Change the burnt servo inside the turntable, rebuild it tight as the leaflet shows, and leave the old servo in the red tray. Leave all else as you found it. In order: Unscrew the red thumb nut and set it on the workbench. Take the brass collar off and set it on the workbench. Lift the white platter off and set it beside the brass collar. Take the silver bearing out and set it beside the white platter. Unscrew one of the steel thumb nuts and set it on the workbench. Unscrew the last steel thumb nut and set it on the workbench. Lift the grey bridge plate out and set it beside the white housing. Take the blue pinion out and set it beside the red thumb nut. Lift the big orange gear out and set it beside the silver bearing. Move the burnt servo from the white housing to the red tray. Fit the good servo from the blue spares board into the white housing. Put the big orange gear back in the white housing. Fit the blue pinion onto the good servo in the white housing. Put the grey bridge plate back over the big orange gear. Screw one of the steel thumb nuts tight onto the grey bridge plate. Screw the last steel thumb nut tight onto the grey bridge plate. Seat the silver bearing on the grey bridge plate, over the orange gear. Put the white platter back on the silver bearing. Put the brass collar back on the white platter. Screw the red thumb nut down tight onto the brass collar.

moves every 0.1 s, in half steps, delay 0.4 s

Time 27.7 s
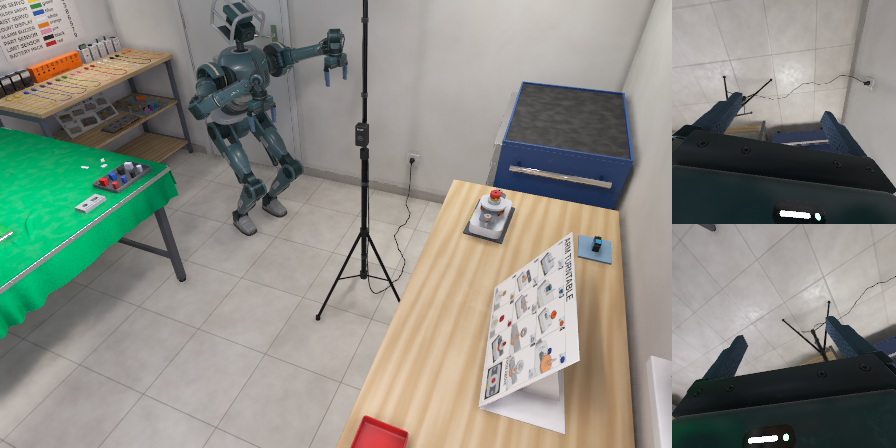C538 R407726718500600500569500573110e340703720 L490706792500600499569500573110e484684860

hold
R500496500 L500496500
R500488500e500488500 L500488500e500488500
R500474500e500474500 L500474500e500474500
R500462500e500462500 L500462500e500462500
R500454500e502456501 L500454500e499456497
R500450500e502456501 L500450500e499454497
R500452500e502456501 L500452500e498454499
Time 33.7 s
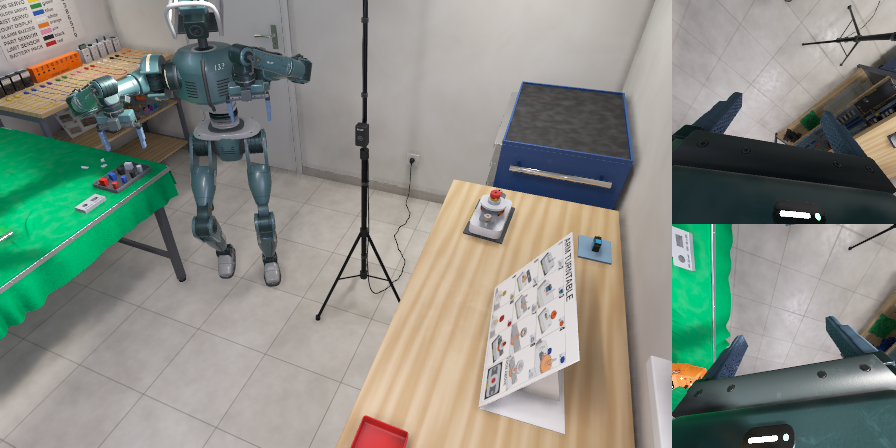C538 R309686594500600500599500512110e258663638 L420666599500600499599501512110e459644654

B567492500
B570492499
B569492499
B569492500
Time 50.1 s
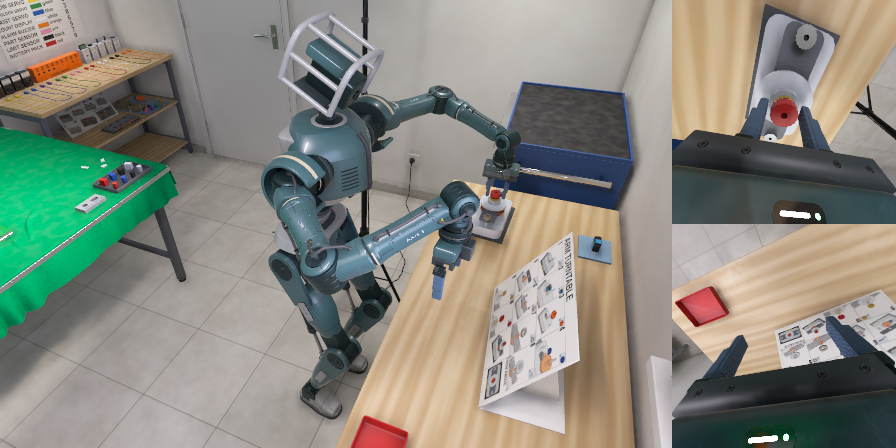C538 R553687431500600500551500586110e487663418 L630733579500600500413500549043e584667637

L500500500500618500500
L500500500500618500500
L500500500502618501500
L500500500501618503500e500496500
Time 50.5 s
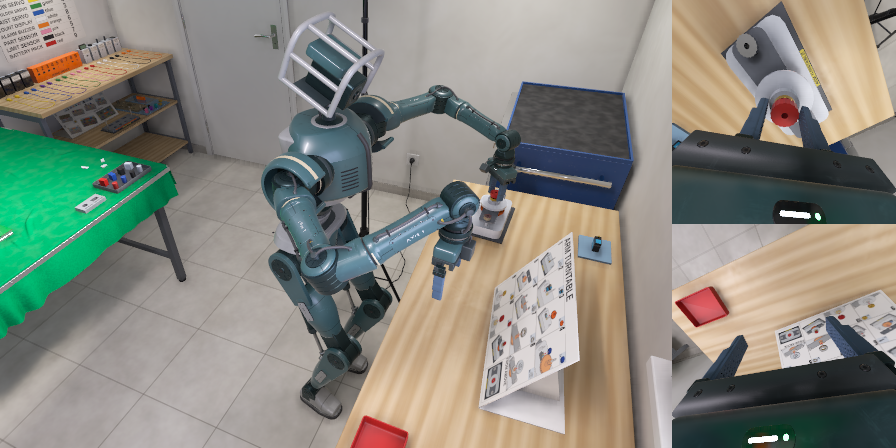C538 R553687431500600500551500586110e487663418 L630733579500600500482500598043e584666637

L500500500499618502500
L500500500500616500500
L500500500500616500500
L500500500499616502500e504496497
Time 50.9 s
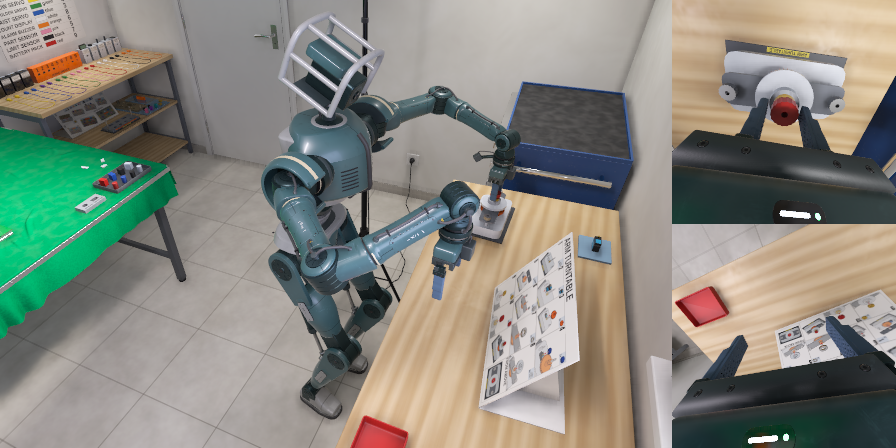C538 R553686431500600500551500586110e487663418 L630733579500600500573500569043e584667637

L500500500499618502500
L500500500500618500500
L500500500500618500500
L500500500500616500500
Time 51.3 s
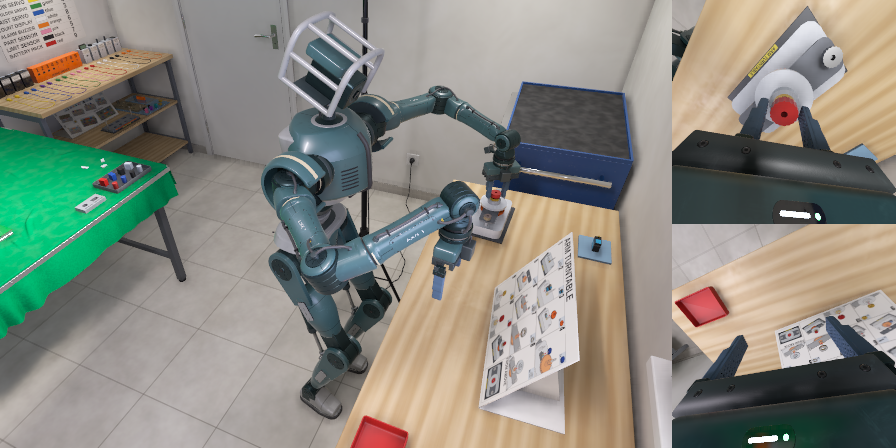C538 R553687431500600500551500586110e487663418 L631732579500600500599500488043e584666637

L500500500499616502500e499494502
L499500502499616502500
L502500501500618500500
L500502500500618500500
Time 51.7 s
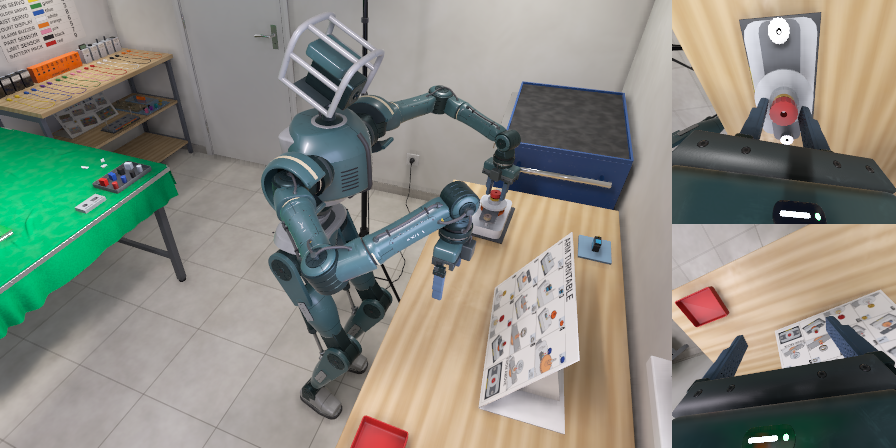C538 R553686431500600500551500586110e487663418 L631732579500600500553500415043e584667637

L501500498500610500500
L500500500500570500500
hold
hold
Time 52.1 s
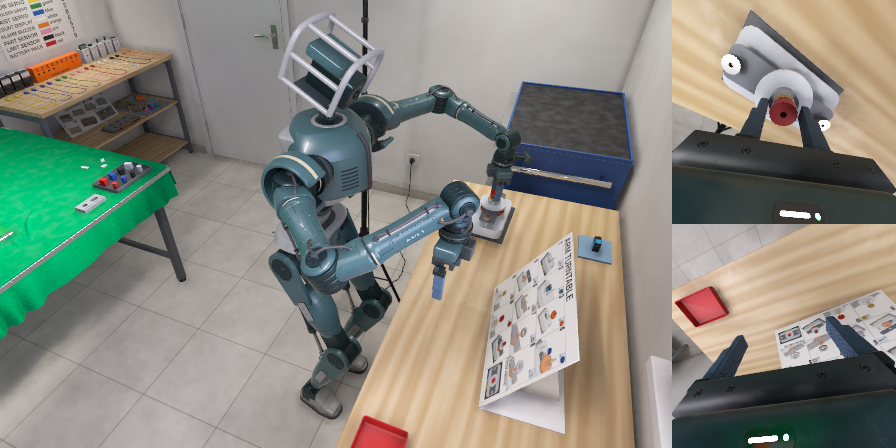C538 R553687431500600500551500586110e487663418 L631733579500600500469500405043e584666637

hold
L500500500500488500481
L500500500500472500500
L500500500500436500500e504494497
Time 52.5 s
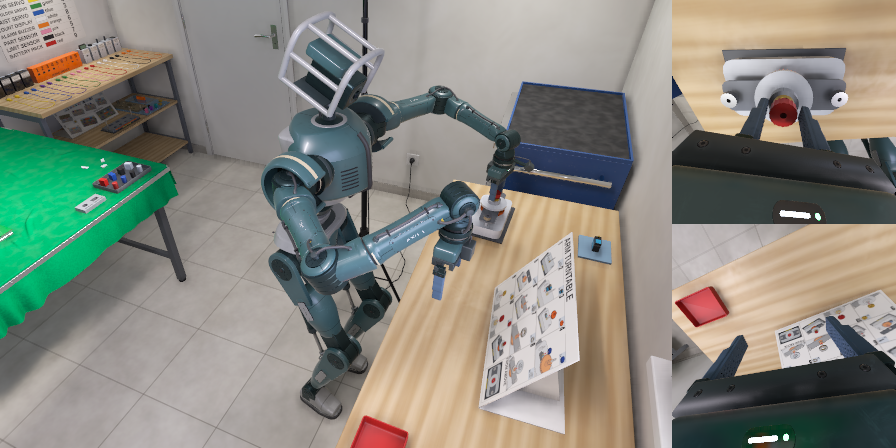C538 R553687431500600500551500586110e487663418 L630733579500600500433500426043e584667637

L498498499500402500500
L498498499500386500500
L498498499500384500500
L499498497501384498500
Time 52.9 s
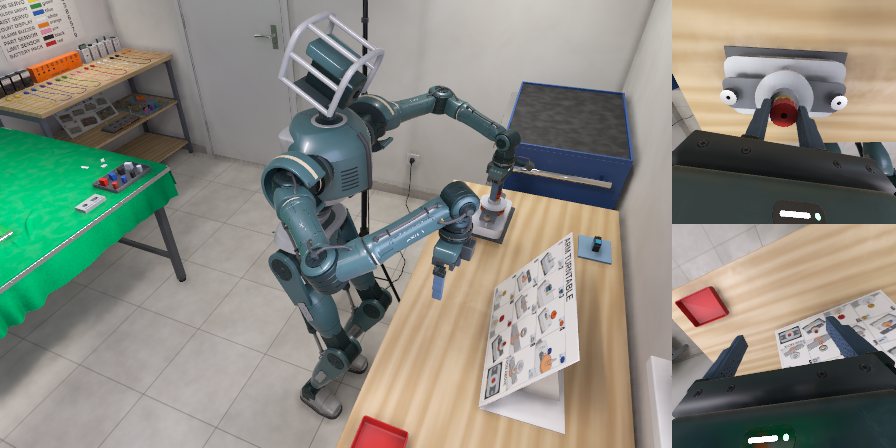C538 R553687431500600500551500586110e487663418 L631733579500600500446500416034e584666637

L499498497501382498500e500498500
L499498497501382498500
L499498497501382498500
L499498497501384498500
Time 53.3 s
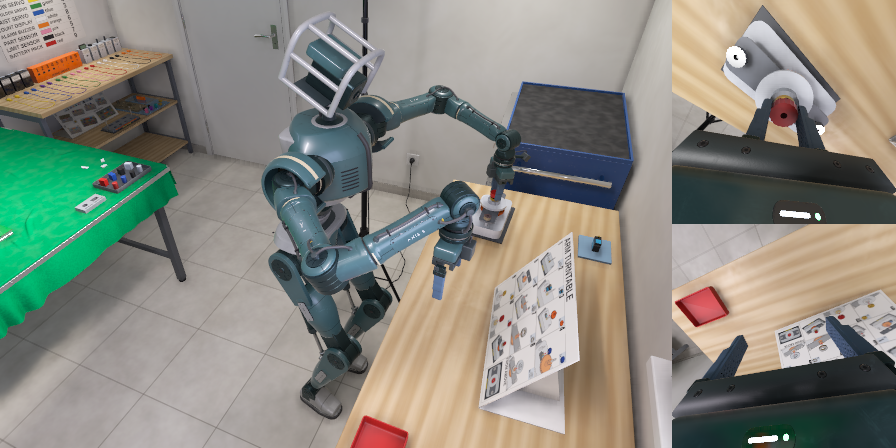C538 R553686431500600500551500586110e487663418 L631733579500600500527500404034e584667637

L499498497501386498500e499498502
L499498497499384497500
L499498497499382497500
L502500496501382498500e504496497
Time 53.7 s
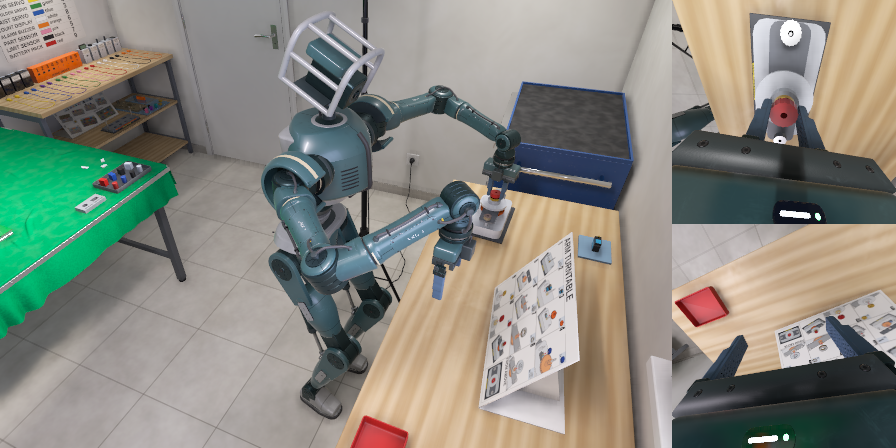C538 R553687431500600500551500586110e487663418 L631733579500600500592500461034e584667637

L502500496501384498500
L501500498502382496500
L501500498502382496500
L501498498501382498500
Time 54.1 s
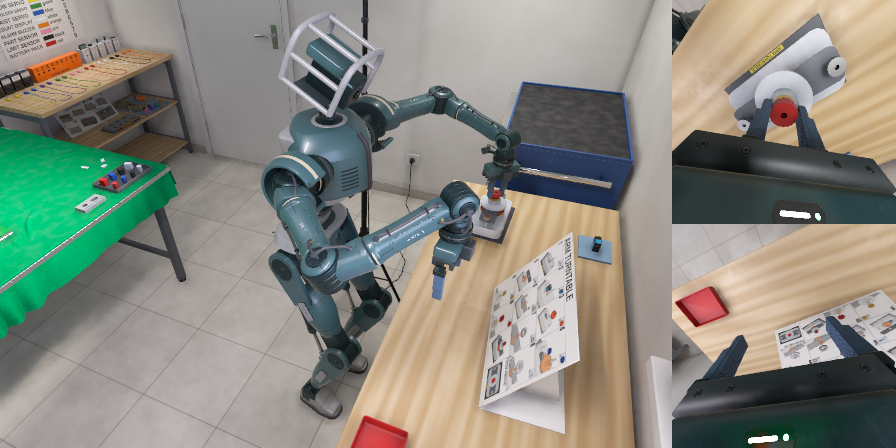C538 R553687431500600500551500586110e487663418 L630733579499600500589501545034e584666637

L501498498501382498500e500498500
L501498498503382499500
L501498498503384499500
L501498498503384499500
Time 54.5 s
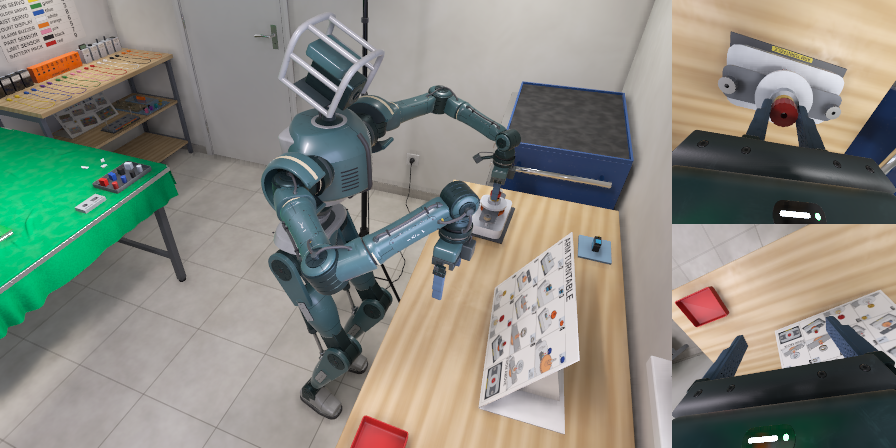C538 R553686431500600500551500586110e487663418 L630733579499600499522501598034e583667637

L501498498503384499500e504496495
L501498498503382499500
L501498498501382498500
L500498500501382498500
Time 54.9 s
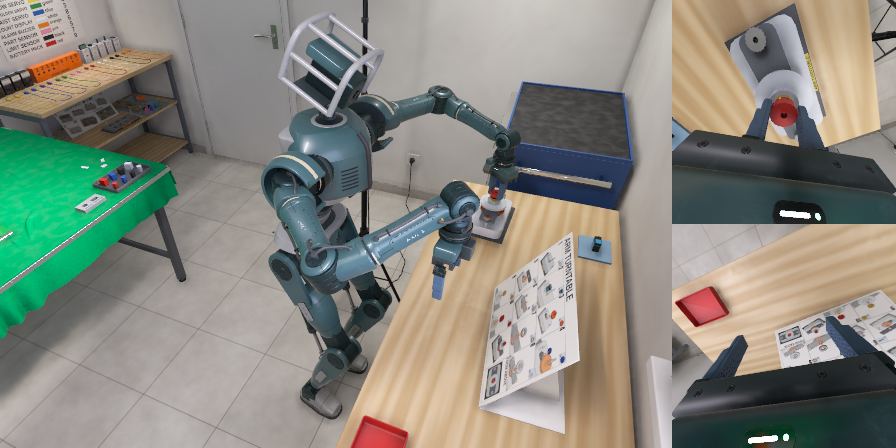C538 R553687431500600500551500586110e487663418 L630732579500600499438500579034e583667637

L500498500501390498500
L500498500501432498500
hold
L500500500501496498500
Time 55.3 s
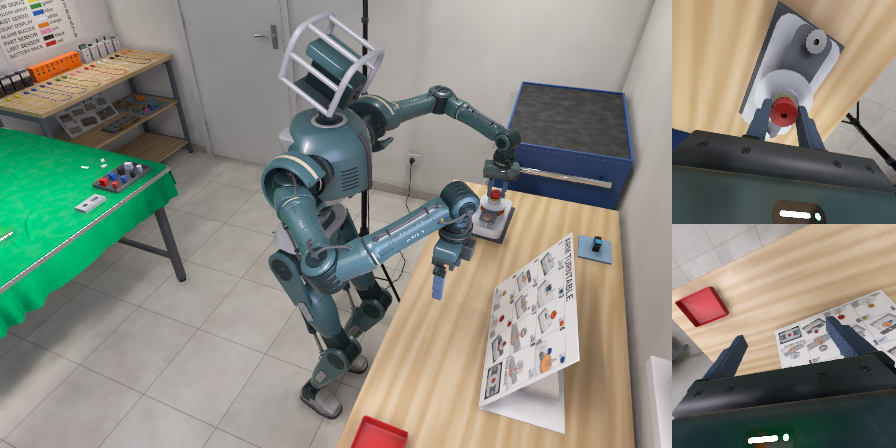C538 R553687431500600500551500586110e487663418 L630732579500600500401500513034e584667637

hold
hold
L500500500501512498514e504492497
L500500500501530498509
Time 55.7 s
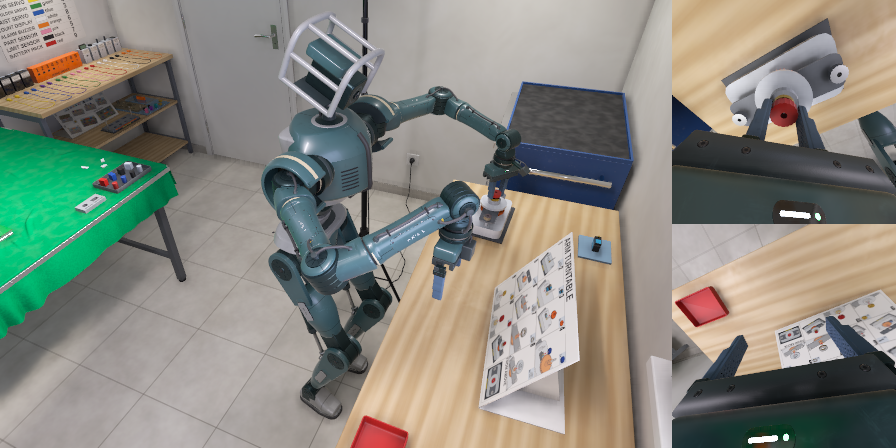C538 R553687431500600500551500586110e487663418 L630732579499600500408499462034e583667637

L500498500500564500500
L500500500500598500500
L500500500500614500500
L500500500500616500500
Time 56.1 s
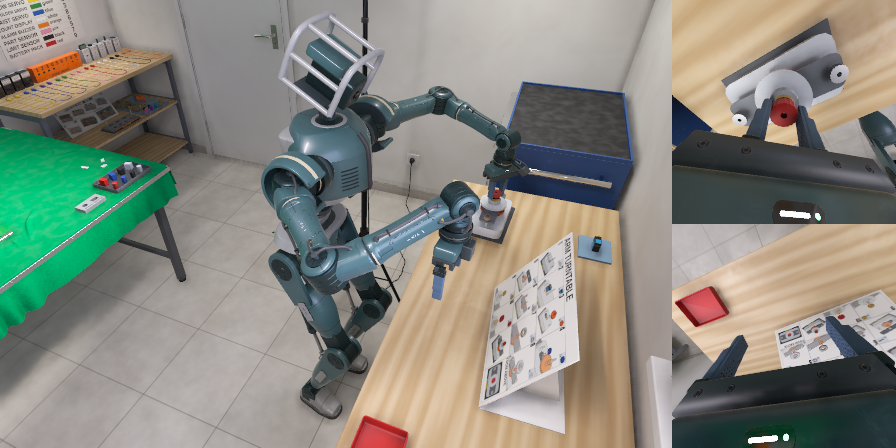C538 R553687431500600500551500586110e487663418 L631732579500600500405500467042e584666637

L500500500499618502500e500498500
L500500500501618503500
L500500500500618500500
L500500500500618500500
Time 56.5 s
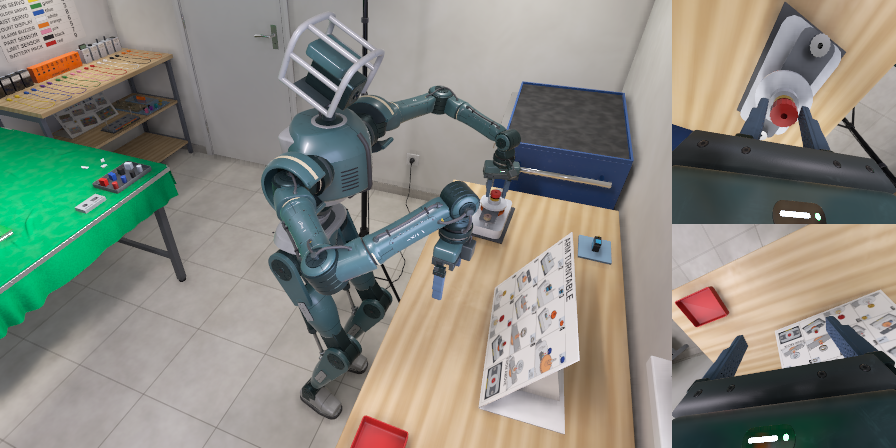C538 R553687431500600500551500586110e487663418 L630732579500600500408500538043e583667637

L499500502499616502500e504494497
L500500500501616503500
L502500501500618500500
L500500500500616500500
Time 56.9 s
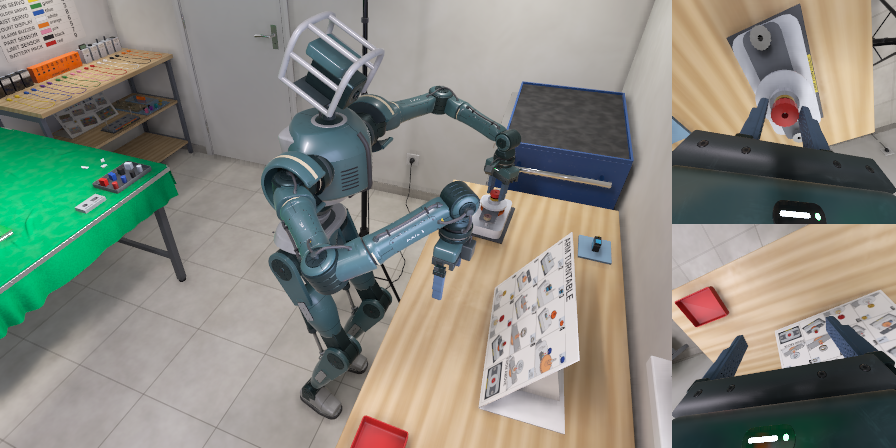C538 R553687431500600500551500586110e487663418 L631732579500600500472500596043e583667637

L500500500499616502500
L500500500499616502500
L500500500500616500500e499496502
L500500500500618500500
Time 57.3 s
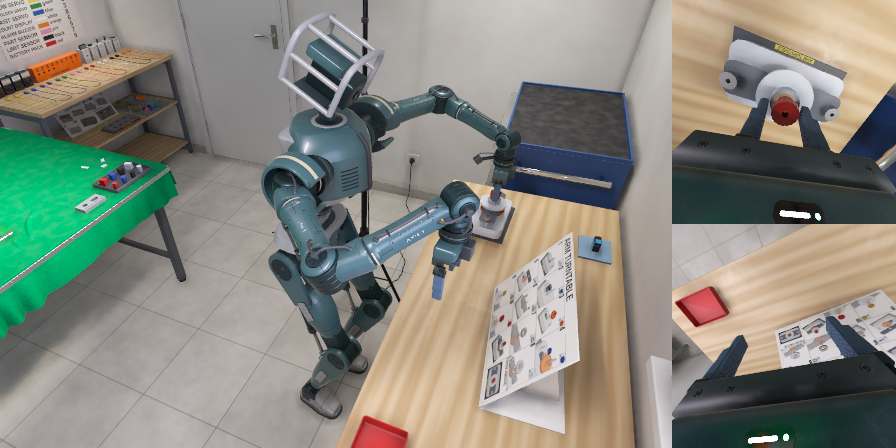C538 R553687431500600500551500586110e487663418 L631732579500600500556500583043e583667637

L500500500500618500500
L500502500500618500500
L500500500500616500500e504494497
L500498500501616503500
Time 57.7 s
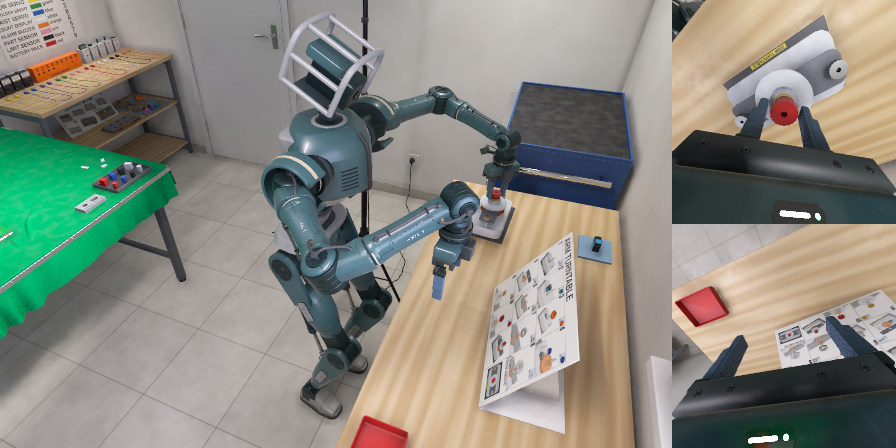C538 R553687431500600500551500586110e487663418 L630732579500600500598500521043e583667637

L500498500499616502500
L500502500499616502500
L500502500500616500500
L500500500500616500500
